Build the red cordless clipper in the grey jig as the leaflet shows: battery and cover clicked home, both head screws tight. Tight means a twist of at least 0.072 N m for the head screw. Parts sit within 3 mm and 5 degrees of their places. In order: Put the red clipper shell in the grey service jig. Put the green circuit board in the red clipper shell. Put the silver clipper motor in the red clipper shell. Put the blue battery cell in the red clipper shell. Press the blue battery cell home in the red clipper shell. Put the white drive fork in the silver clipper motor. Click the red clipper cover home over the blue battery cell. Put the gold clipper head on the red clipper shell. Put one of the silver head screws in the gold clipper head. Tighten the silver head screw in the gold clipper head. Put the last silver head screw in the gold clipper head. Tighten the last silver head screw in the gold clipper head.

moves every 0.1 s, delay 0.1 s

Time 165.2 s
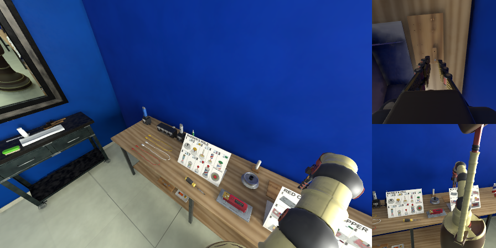C536 R703719359498600500561501580023e625604305

R509543492
R500537497
R497528499500500499500
R498519499
R499509499
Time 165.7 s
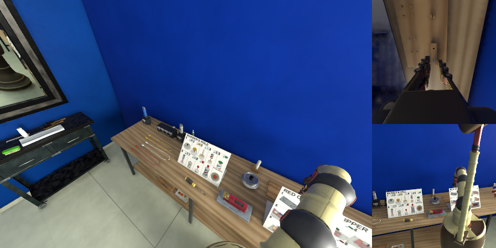C536 R706738357500600500559500580023e629616305

hold
hold
hold
hold
hold
R498497500
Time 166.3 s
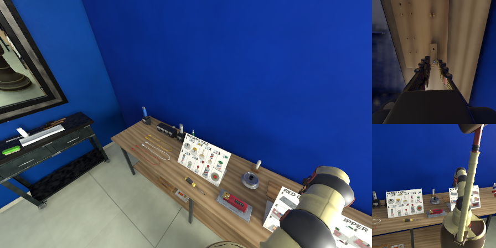C536 R706738357500600500560500580023e629617306

hold
hold
hold
R499503498
R499507498
R499509498
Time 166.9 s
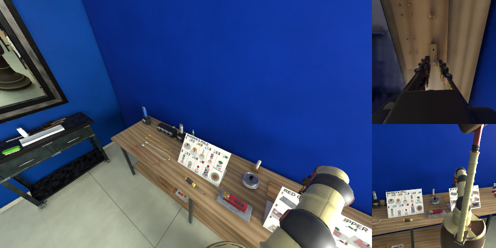C536 R706739357500600500560500580023e629617306

R500507499
hold
hold
R498497499500500500478
hold
